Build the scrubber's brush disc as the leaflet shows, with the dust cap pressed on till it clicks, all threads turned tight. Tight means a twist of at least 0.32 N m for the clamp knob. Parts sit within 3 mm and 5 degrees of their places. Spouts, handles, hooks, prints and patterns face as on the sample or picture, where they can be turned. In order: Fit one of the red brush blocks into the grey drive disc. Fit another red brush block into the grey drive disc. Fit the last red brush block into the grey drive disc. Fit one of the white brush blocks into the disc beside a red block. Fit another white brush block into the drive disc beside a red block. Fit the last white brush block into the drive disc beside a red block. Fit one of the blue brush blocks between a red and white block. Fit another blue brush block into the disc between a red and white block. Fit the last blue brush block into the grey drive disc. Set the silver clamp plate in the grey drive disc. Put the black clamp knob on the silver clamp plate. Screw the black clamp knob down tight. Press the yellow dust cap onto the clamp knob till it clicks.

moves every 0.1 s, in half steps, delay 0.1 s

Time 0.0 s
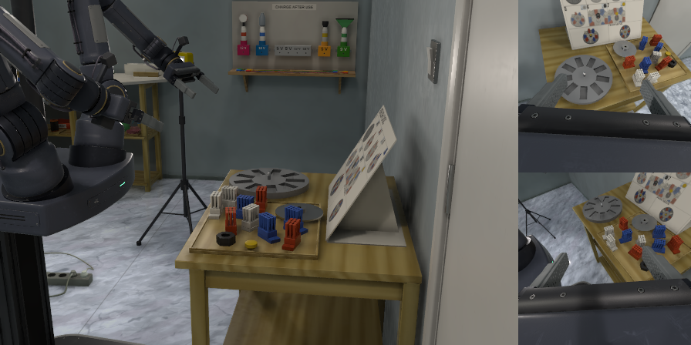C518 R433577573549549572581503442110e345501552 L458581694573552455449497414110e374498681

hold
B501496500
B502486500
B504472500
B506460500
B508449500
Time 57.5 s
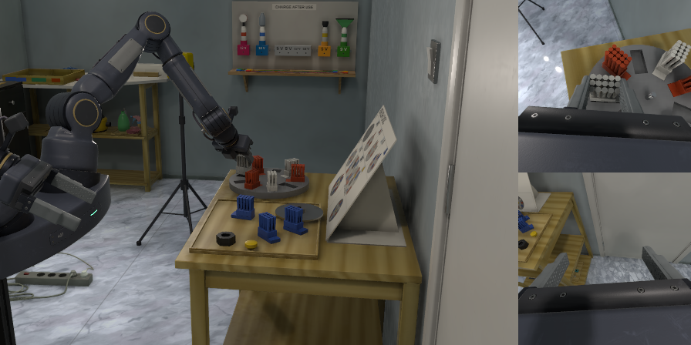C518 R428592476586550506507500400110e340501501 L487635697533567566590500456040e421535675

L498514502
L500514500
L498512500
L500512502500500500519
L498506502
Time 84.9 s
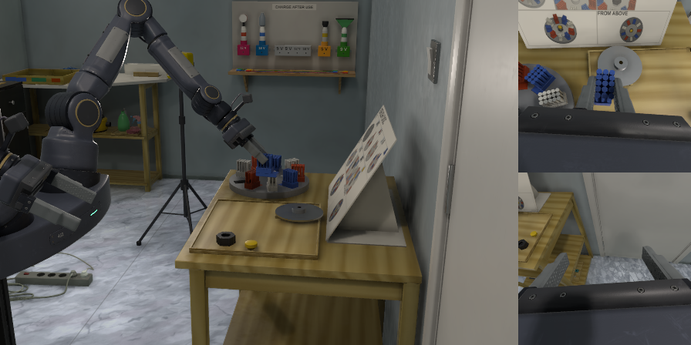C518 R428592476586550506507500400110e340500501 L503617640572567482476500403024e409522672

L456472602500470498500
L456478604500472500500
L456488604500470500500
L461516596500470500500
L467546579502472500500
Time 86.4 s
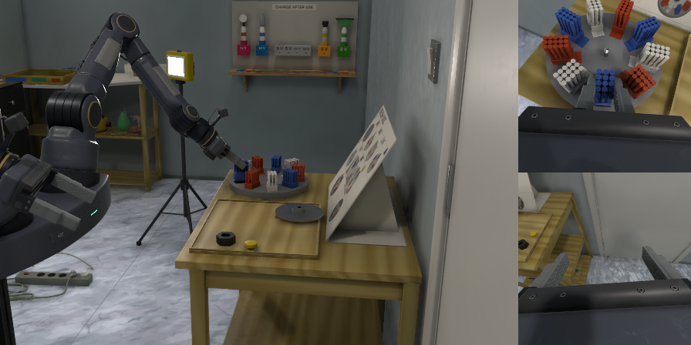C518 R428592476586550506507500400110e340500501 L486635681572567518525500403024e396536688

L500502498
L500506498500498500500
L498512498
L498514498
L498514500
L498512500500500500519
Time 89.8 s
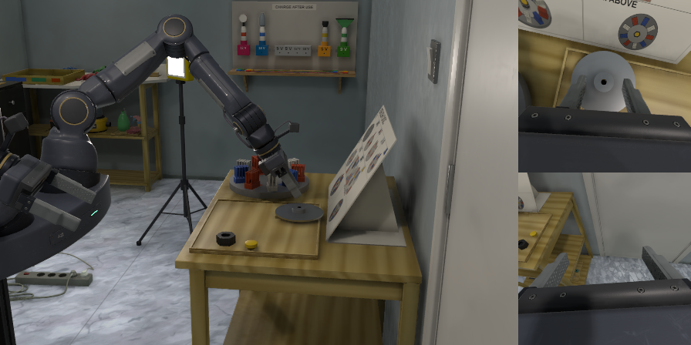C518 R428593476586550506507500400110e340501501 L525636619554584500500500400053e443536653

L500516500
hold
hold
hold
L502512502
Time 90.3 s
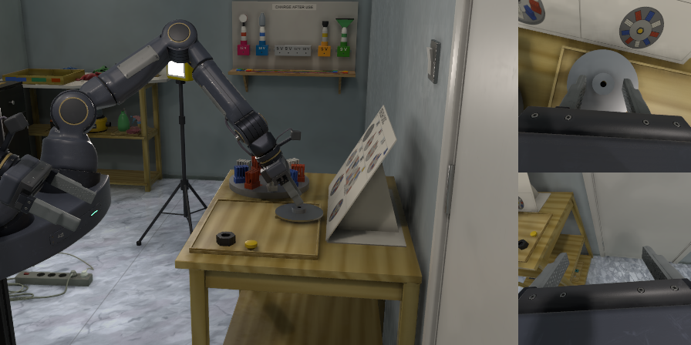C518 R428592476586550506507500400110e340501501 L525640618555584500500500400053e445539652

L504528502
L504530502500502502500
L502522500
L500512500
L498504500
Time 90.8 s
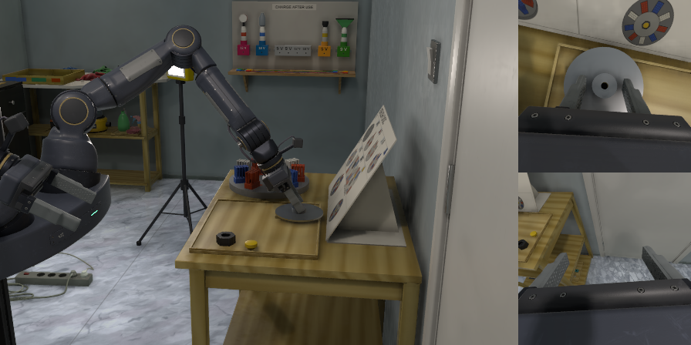C518 R428593476586550506507500400110e340501501 L527645619554584500500500400053e447543652

hold
L498498500500500500460
L498498500500500500460
L498498500500500498460
L498498500500500498460
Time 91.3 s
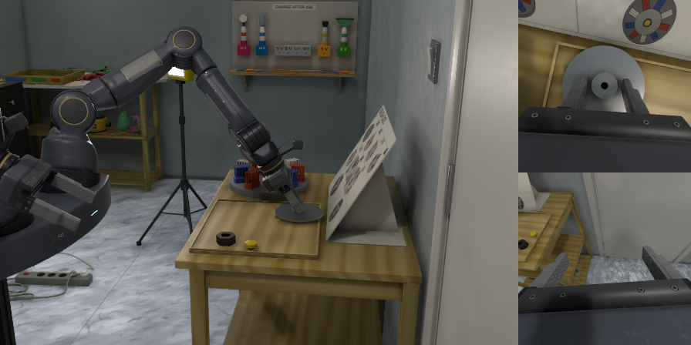C518 R428592476586550506507500400110e340501501 L527646619554584500499500400051e448543652

L498498500500500500490
L498498500500500500490
L498498500500500500490
hold
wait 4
L497474510500496500500
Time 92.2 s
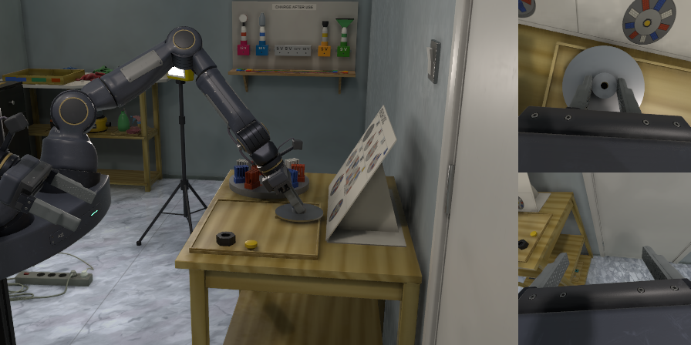C518 R428592476586550506507500400110e340501501 L527646619554584500500500400036e448543652

L493450523500490500500
L486434549500480500500
L476434572500472500500
L474440592500468498500
L470450601500468498500
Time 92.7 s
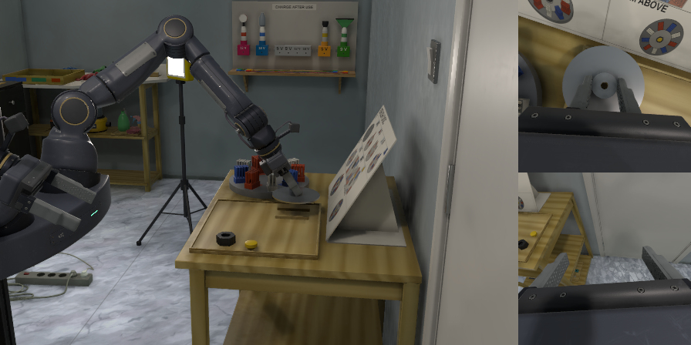C518 R428592476586550506507500400110e340501501 L524635628553584507513500401036e441535654

L468458607500466500500
L468462605500466500500
L468464603500468500500
L468462607500468500500
L468466605502468498500e466486518
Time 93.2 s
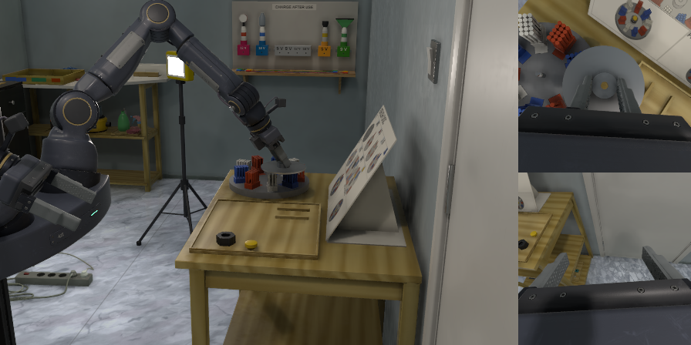C518 R428592476586550506507500400110e340501501 L517625654550584521540500408036e428525660

L468474603502468498500
L470496589500472500500
L475514576500474500500
L482532550500480500500
L489538529500486500500
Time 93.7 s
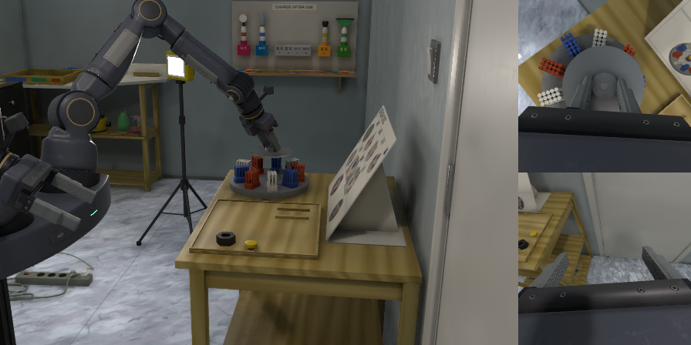C518 R428592476586550506507500400110e340501501 L508621682541584536566500425036e422524664

L492536515
L498526504
L496514500
hold
hold
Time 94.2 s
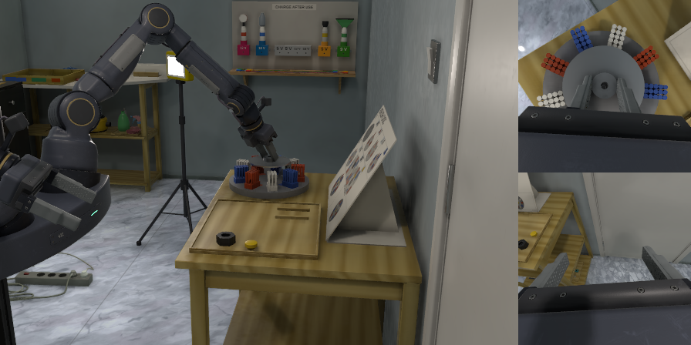C518 R428592476586550506507500400110e340501501 L507630687538584538571500429036e426528665

hold
L498496500502500498500
hold
L498498498
L498502500
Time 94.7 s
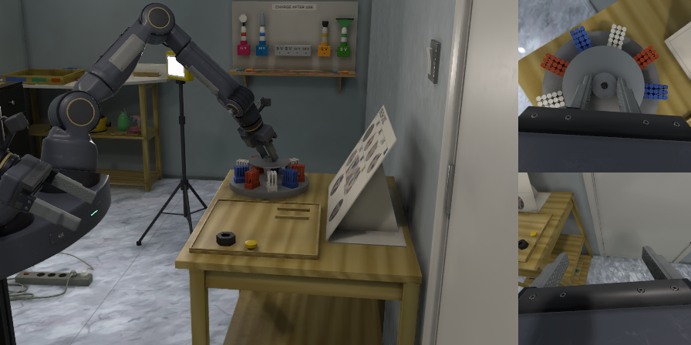C518 R428592476586550506507500400110e340501501 L507630687539584539571500429036e426528665

L498510500
L496520500
L496526498
L498524498
L498522498
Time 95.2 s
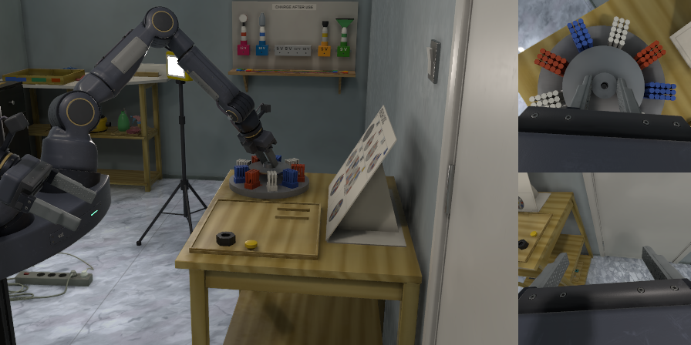C518 R428592476586550506507500400110e340501501 L507636687539584539571500429036e429531665

L498518500
L498518500
L498522500
L498520498
L498516500
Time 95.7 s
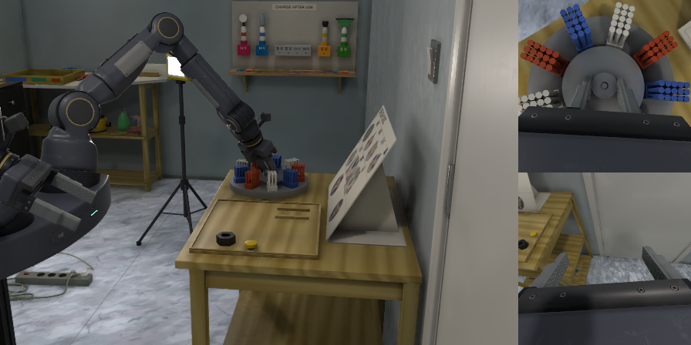C518 R428592476586550506507500400110e340501501 L507643687539584539571500429036e432534666

L498510500500500500518
hold
L498498500
hold
hold
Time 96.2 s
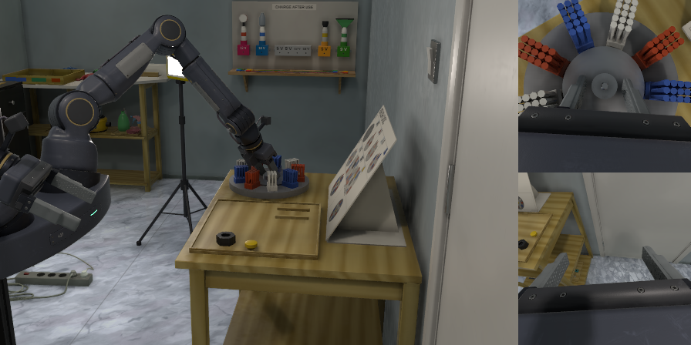C518 R428592476586550506507500400110e340501501 L507645687539584539571500429054e433536666

hold
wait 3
L493476491
L488452481498500502506
L480436460494498503500
L473438437491496507500
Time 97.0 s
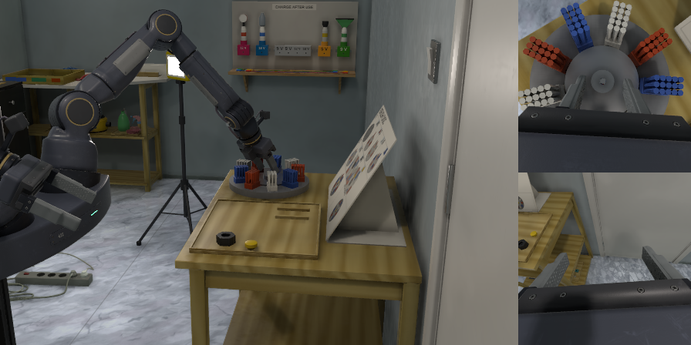C518 R428592476586550506507500400110e340501501 L506640685538584538571500429054e431532665

L471448414489496509500
L473466400489496511500
L473482396489494511500
L474492394489494511500
L474496392487496511500e510498483
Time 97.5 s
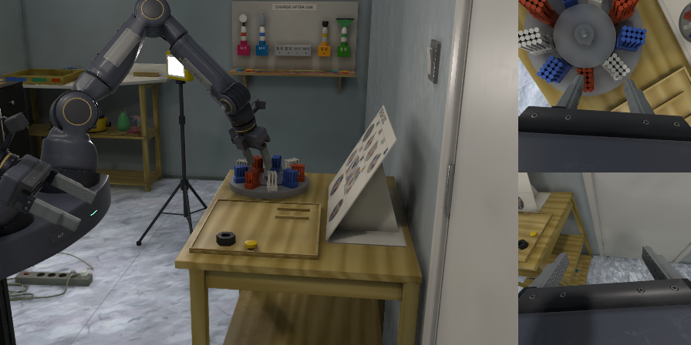C518 R428593476586550506507500400110e340501501 L499629659529591531574499433060e426523659

L472496388487496511500e514500483
L472498390489496511500
L474498390489496511500
L472498390487496511500
L474496392487496509500
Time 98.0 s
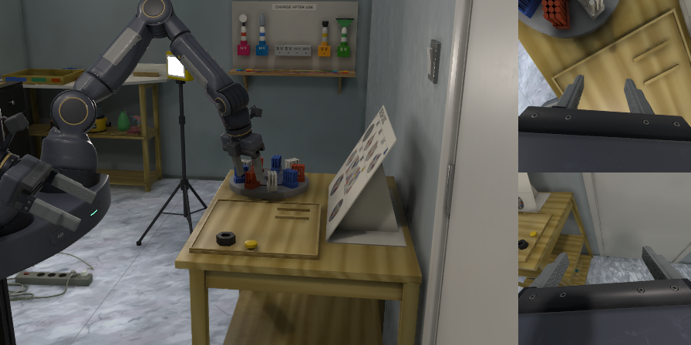C518 R428593476586550506507500400110e340500501 L492628630519596521577499436060e430523653

L474496392487496509500
L474494390487496511500
L474496390489496511500
L474498392489496511500
L474504392487496509500e536524464
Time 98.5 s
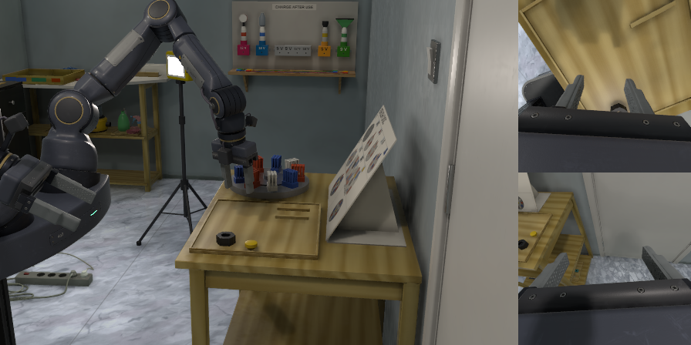C518 R428592476586550506507500400110e340500501 L485627600509599511579499439060e437524644

L475512401489496509500
L479526415489496509500
L482538430491496507500
L487544454493498505500
L491546473494498503500
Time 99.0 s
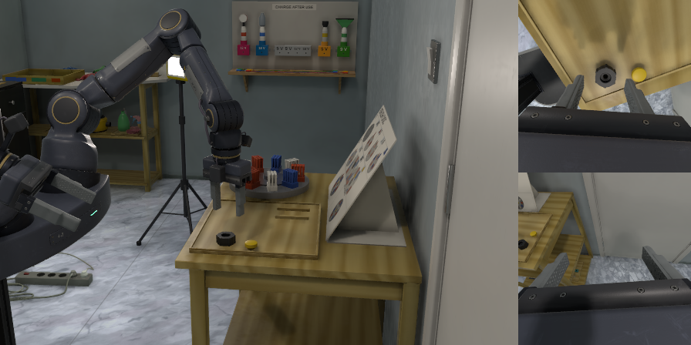C518 R428593476586550506507500400110e340500501 L480633578502600503581500442060e447531634

L495538489
L498528496
L498516500
hold
hold
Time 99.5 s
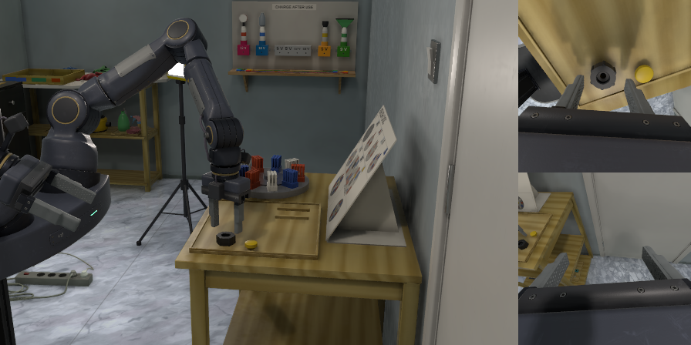C518 R428593476586550506507500400110e340500501 L479642574500600500582500442060e451537631

hold
L498512502
L496528502
L496532502500500502500
L496524502
hold
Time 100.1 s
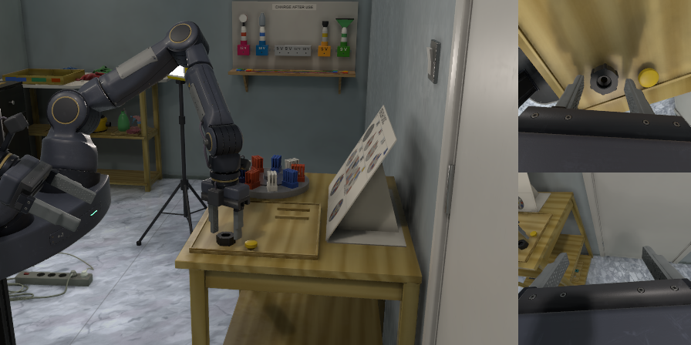C518 R428593476586550506507500400110e340500501 L479647574500600500582500442060e453539630

L498502502
hold
L498500500500500500460
L498500500500500500460
L498498500500500500460
L500498502500500500460
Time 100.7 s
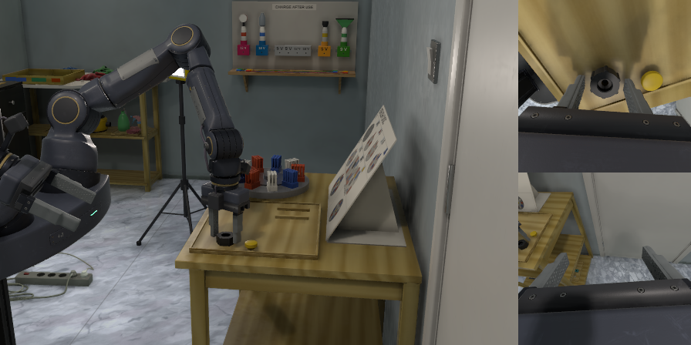C518 R428593476586550506507500400110e340500501 L479649575499600500582500443057e453540630

L500498502500500500490
L498498502500500500490
L498498500500500500490
hold
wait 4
L501478510500496498500
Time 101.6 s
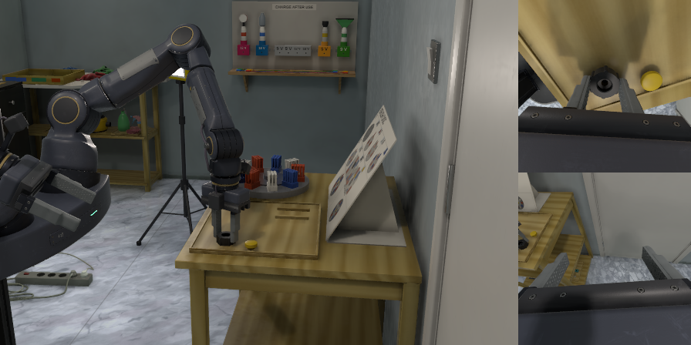C518 R428593476586550506507500400110e340500501 L479649575499600500582501443041e453540630

L503456523500492498500
L509446549500482500500
L516454574500472500500
L522466591500468500500
L523474599500466500500
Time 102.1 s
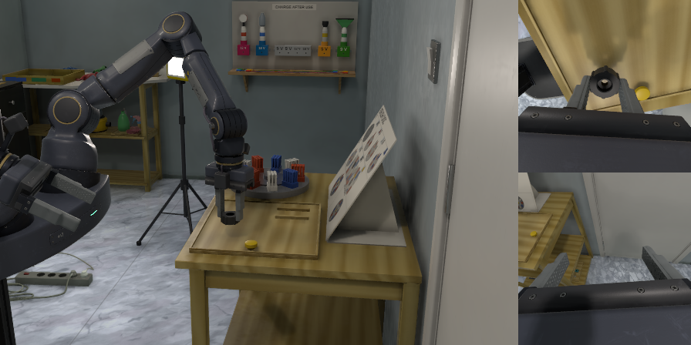C518 R428593476586550506507500400110e340500501 L481639584500600500589500454041e447533637

L523482601500468500500
L525486603500466500500e470492553
L523488601500466500500
L524486605500466500500
L523486603500468500500
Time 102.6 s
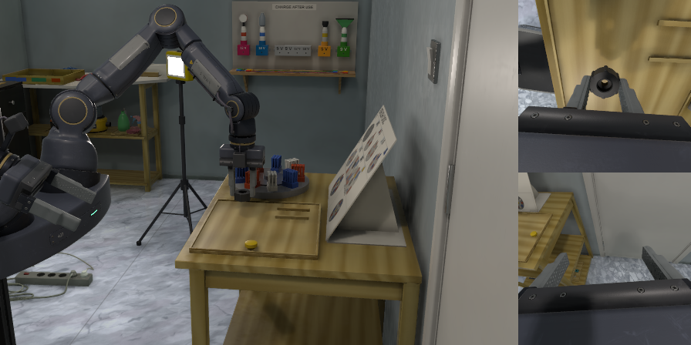C518 R428592476586550506507500400110e340500501 L488634611500600500599500484041e438529651

L525486603500466500500
L525486599502468500500
L525486603502466500500
L525486603500466498500
L522486605500466498500
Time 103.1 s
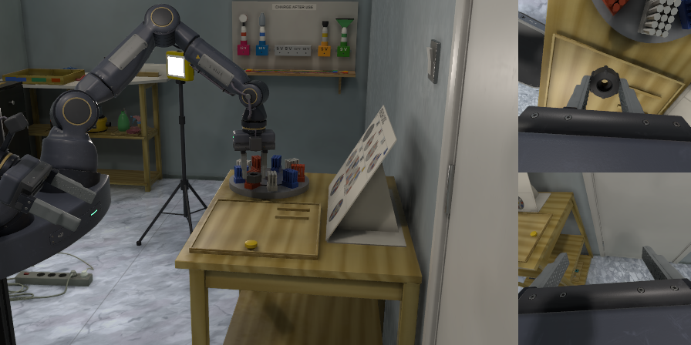C518 R428592476586550506507500400110e340500501 L495631639500600500599501515041e433529659

L523486601500468500500
L523486601502466500500
L523490599502466500500
L523494597500468500500
L520504587500472498500
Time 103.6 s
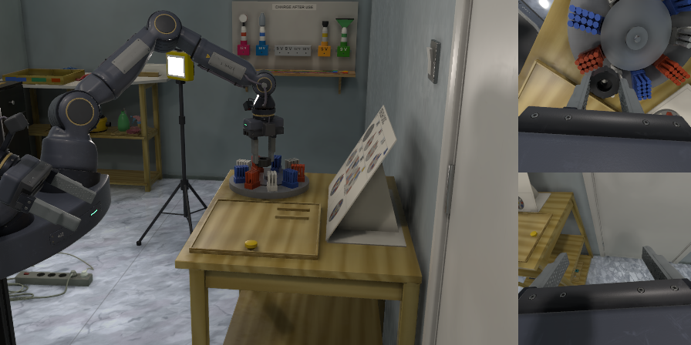C518 R428592476586550506507500400110e340500501 L502628670500600500588501548041e432533665

L516514572500476498500
L510524553502480500500e512542521
L508532535502484500500e507544523
L504532521
L501526508
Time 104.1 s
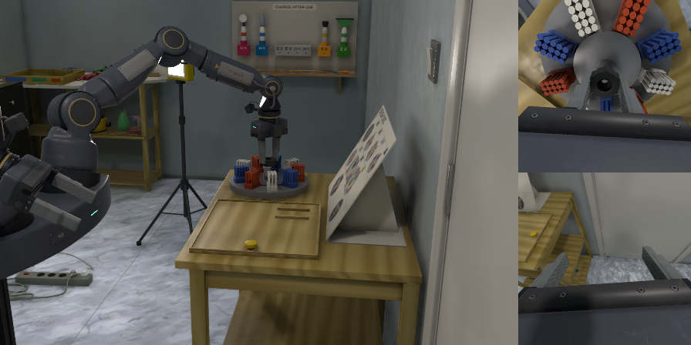C518 R428592476586550506507500400110e340501501 L506634685500600500577500564041e435544671

L500512502500500498500
L498502500
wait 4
L498496498
hold
hold
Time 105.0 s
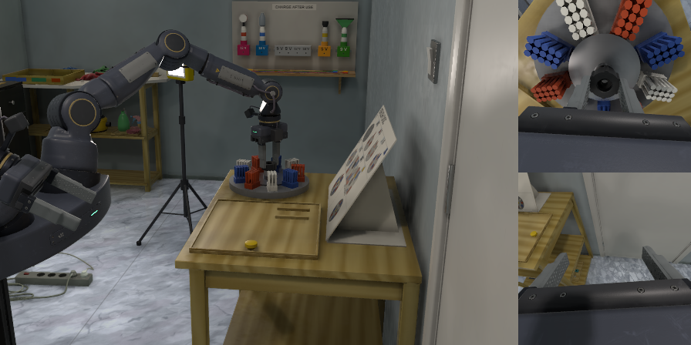C518 R428592476586550506507500400110e340501501 L506637686500600500577500564041e435547672

hold
L498504498
L498508496498500502500
L498512498
L498510498
L496508500
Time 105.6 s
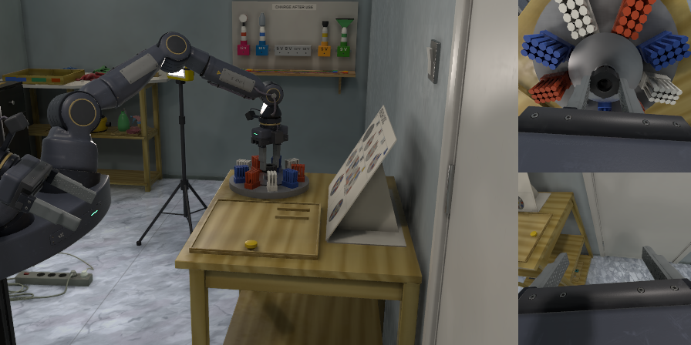C518 R428592476586550506507500400110e340501501 L506639685499600499577501564041e436548672

L498506500500506500500
L498504498498542500500
L498502498500582500500
L498502498498602500500
L498502498498604498500
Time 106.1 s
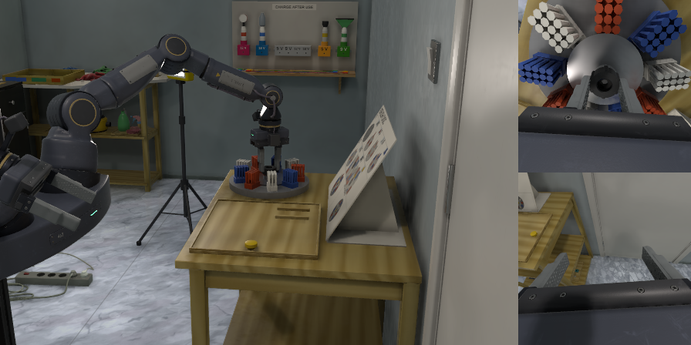C518 R428592476586550506507500400110e340501501 L506640686500600499596501529041e436550673

L498502498498606498500
L498502498498606500500
L498502498498608498500
L498502498498608498500
L498502498498606498500
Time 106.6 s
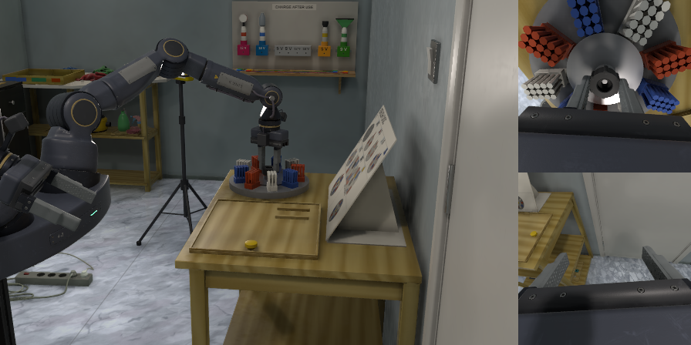C518 R428592476586550506507500400110e340501501 L506640686499600500577500436041e434553677

L498502498496604498500
L498502498496606500500
L500502498496604500500
L500502498496604500500
L498502498496604500500
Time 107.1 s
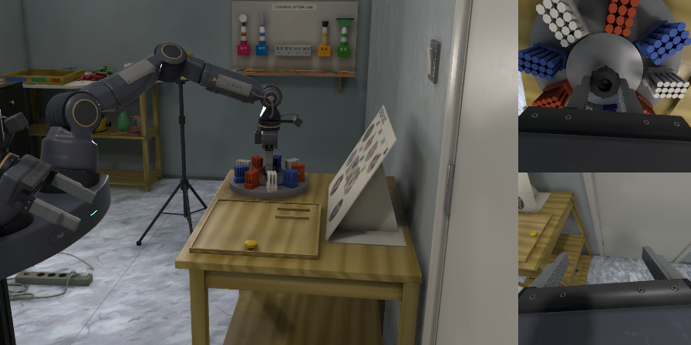C518 R428592476586550506507500400110e340501501 L506640686499600500500500400041e432556680

L498502498496606500500
L498502496496608500500
L498502496496606500500
L498502496496606500500
L498502496496604502500
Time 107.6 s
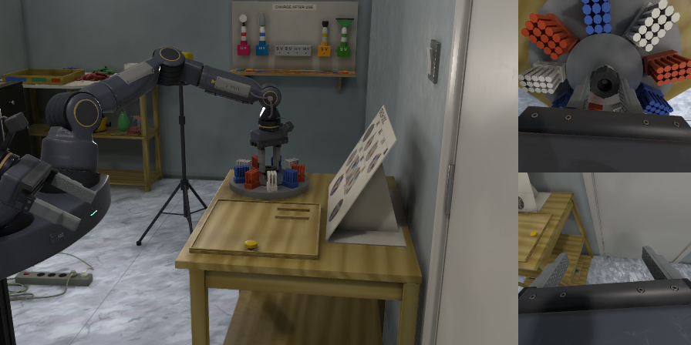C518 R428592476586550506507500400110e340501501 L506640686500600501413500452041e431559682

L498502496496606502500
L498502496496606502500
L498502496498604502500
L498502496498606502500
L498502496498606502500
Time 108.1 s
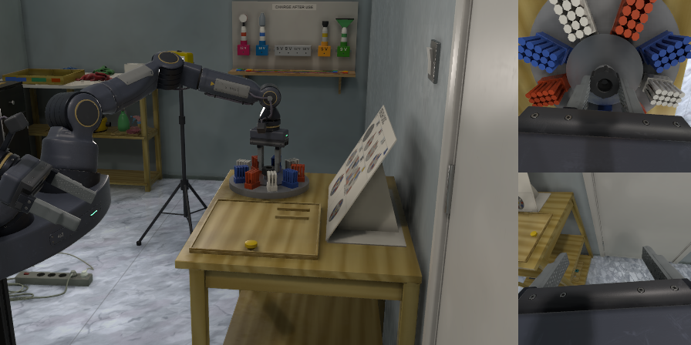C518 R428592476586550506507500400110e340501501 L506640686500600500411500545041e430563684

L498502496498606502500
L498502498498598502516
L498502498498562500500
hold
L496500498500504502500
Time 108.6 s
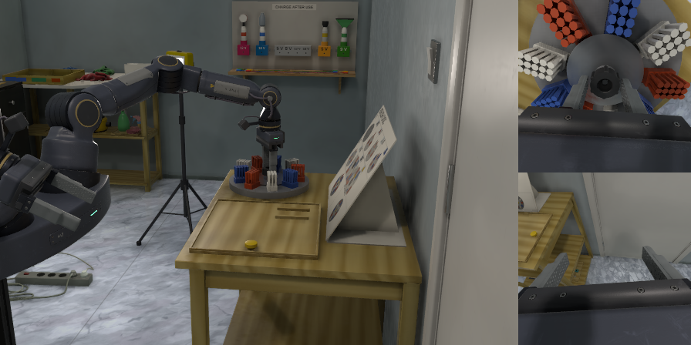C518 R428592476586550506507500400110e340501501 L506641686500600499466501594055e429565685

hold
hold
hold
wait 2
L498498500500456500500
L498498500500410500500
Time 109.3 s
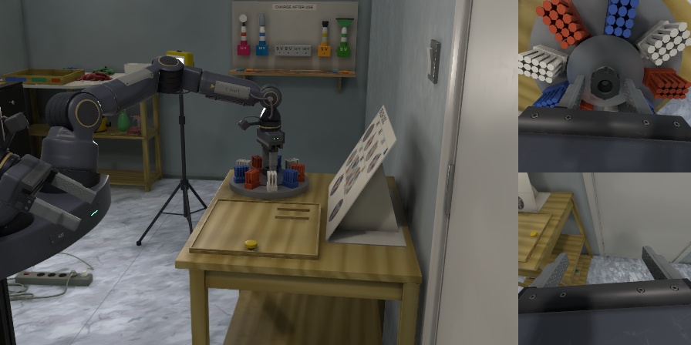C518 R428592476586550506507500400110e340501501 L506641685499600499467501594057e430566685

L498498500500392500500
L498498498500394500500
L498496498500392502500
L498496498500392502500
L500496500502394500500
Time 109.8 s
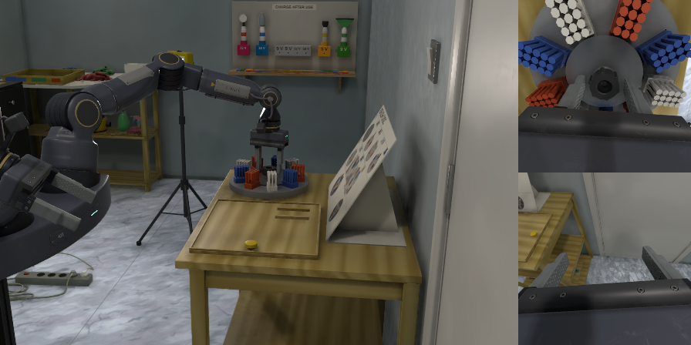C518 R428592476586550506507500400110e340501501 L506641685499600499404500529057e430563684

L498498500502392500500
L498498500500392500500
L498498498500394500500
L498496500500390500500
L498496498500392502500
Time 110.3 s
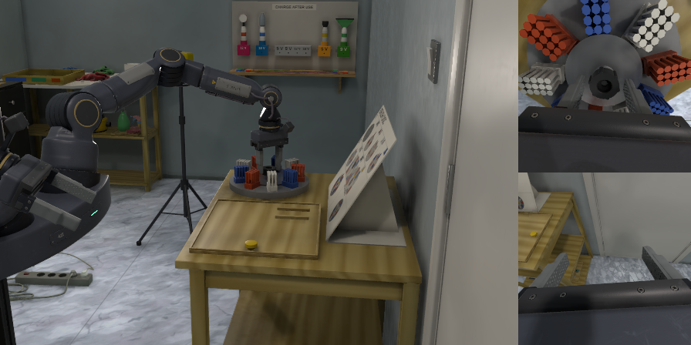C518 R428592476586550506507500400110e340501501 L506641686500600499423499436057e431560682

L498498500500394502500
L498498500502392500500
L498498500502394500500
L498496498500394500500
L498498500500390502500
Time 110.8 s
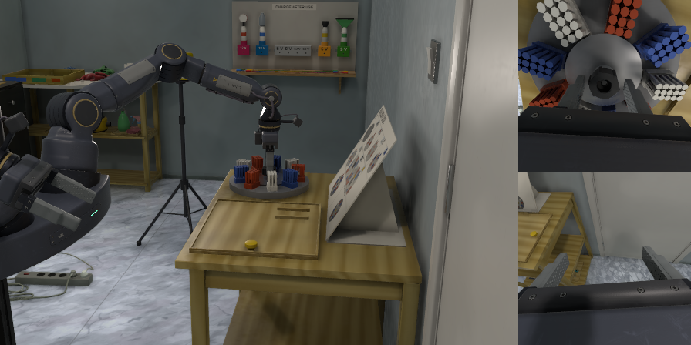C518 R428592476586550506507500400110e340501501 L506641685500600499513499401057e433556679

L498498500500392502500
L498498498502392500500
L498496498502394500500
L498496500500392500500
L498498500500394500500
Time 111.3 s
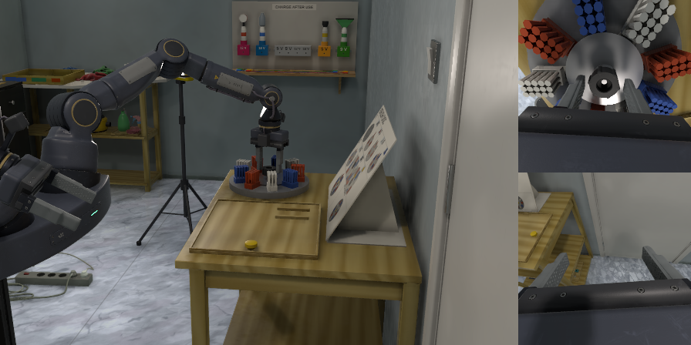C518 R428592476586550506507500400110e340501501 L506640685500600499591500459057e434553677

L496498500500394502500
L498498498500392502500
L498496500502392500500
L498498500502398500500
L498498498500438500500
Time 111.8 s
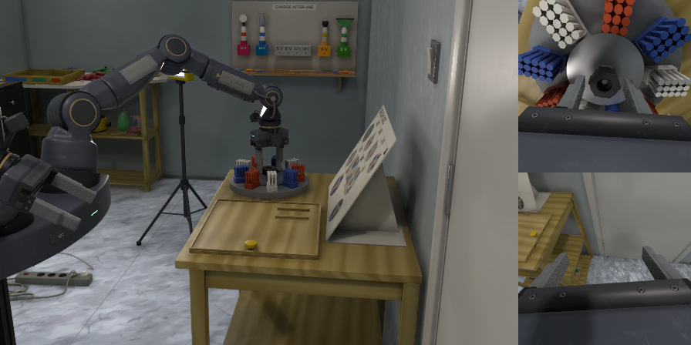C518 R428592476586550506507500400110e340501501 L506640685500600499583501555057e436549673

L498498500
L498496500500496500500
L498498500500500500460
L498498498500500500460
L498498498500500500460
hold
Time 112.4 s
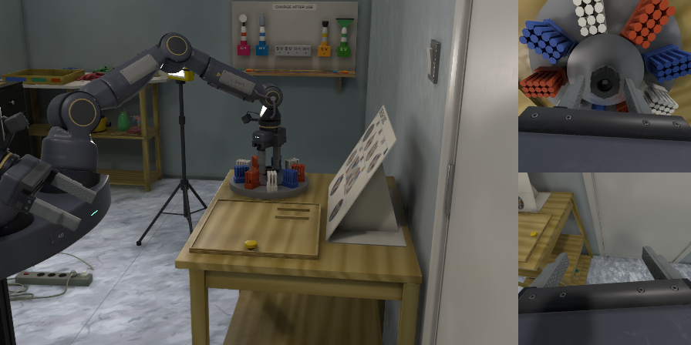C518 R428592476586550506507500400110e340501501 L506640685500600499564501576057e436549672

hold
L498498500
hold
L498498500500502500460
L496498498500502500490
L496498498500500500490
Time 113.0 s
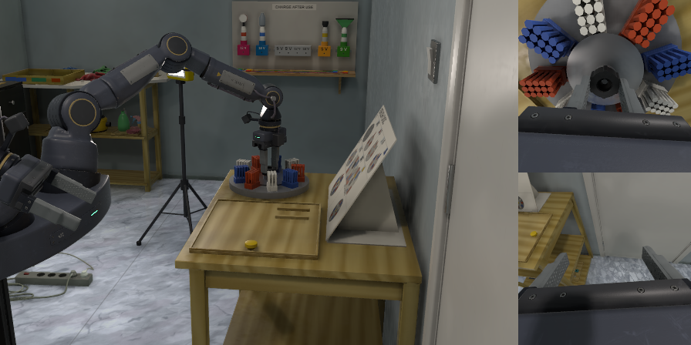C518 R428592476586550506507500400110e340501501 L506640685500600499565501576041e436549672

L496498498500500500490
hold
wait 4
L496498498500544500500
L496498498500588500500
L498498500498606500500
